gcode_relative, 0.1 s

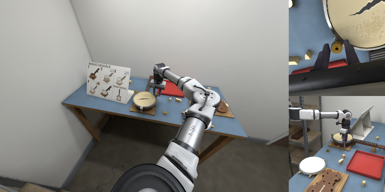R 861 -37 90, 0 0 -100, 21 98 0, 32. Base. Camera 254 8 598, 75 7 -66, 9 -100 0

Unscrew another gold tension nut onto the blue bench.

G91 G1 X0.5 Y-0.3 Z0.1 A-0.1 B0.0 C-12.4 S32.4
